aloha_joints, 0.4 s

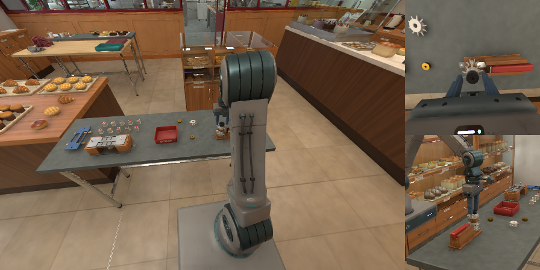R joints -7 24 -19 102 9 56 166, 545 -61 116, -1 0 -100, -2 -100 0, 46. Torso joints 466. Base. Camera 2 138 636, 66 -11 -74, -16 -99 0
[-0.128, 0.420, -0.325, 1.785, 0.162, 0.971, 2.894, 0.42, 0.466, 0.000, 0.000, 0.000]

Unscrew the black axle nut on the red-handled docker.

[-0.128, 0.424, -0.325, 1.788, 0.164, 0.965, 2.893, 0.05, 0.466, 0.000, 0.000, 0.000]
